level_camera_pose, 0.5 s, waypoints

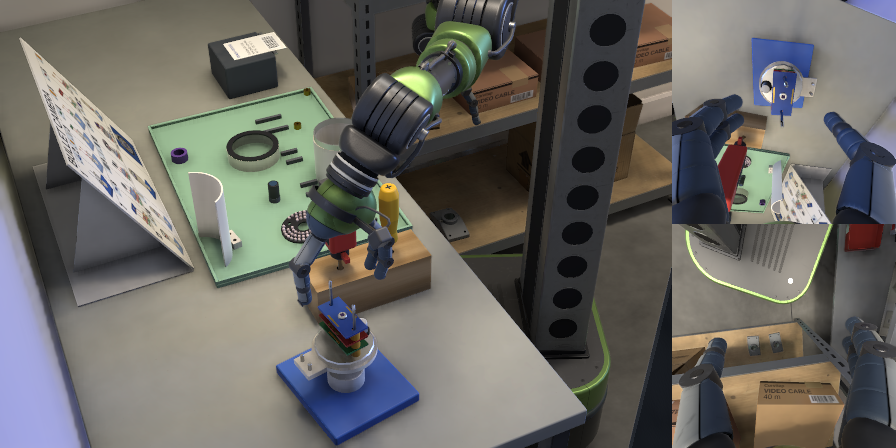R 210 1246 1881, -6 99 -15, -91 -12 -39, 126, tips 0 -75 146, 12 74 147, -12 74 147. L -30 835 910, -4 100 -3, -84 -5 -54, 90, tips 0 55 146, 12 -53 147, -12 -53 147. Base. Camera 1902, -3 63 77, 100 4 0
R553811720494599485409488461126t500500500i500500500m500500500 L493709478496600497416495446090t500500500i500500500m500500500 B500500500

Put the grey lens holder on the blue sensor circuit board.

R552811720494599485409488461126 L493709477496600497416495446050t500478500i500522500m500522500
